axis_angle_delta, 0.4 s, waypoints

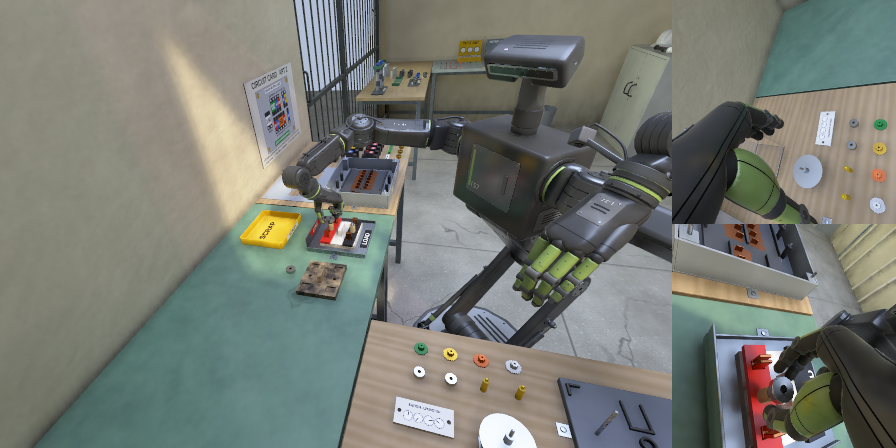R 485 -276 931, 0 1 -100, -96 -27 0, 35, tips 15 22 124, 24 72 125, 6 72 125, -10 40 66, -22 39 59. L 337 372 1172, 0 0 -100, -100 0 0, 96, tips 15 12 123, 21 -106 124, 4 -106 125, -13 -107 122, -28 -104 102. Base. Camera 739 587 1537, -25 -78 -58, -93 36 -8

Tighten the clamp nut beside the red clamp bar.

right position: 0.0 0.1 -0.1; rotation: -0.42 -0.55 -0.72 0.1; gripper: 3.5; thumb: 0.0 -0.1 0.0; index: 0.0 0.0 0.0; middle: 0.0 0.0 0.0; ring: 0.0 0.0 0.0; little: 0.0 0.0 0.0
left position: 0.0 0.0 0.0
base: 0.0 0.0 0.0
